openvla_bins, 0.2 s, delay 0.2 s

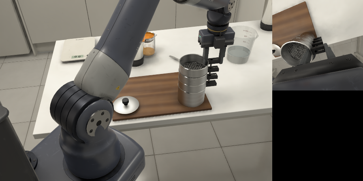R 279 -107 1020, 7 77 64, 99 -11 3, 45. Base. Camera 769, -6 -77 -64

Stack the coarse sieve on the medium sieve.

128 128 128 128 128 128 136 128 128 128
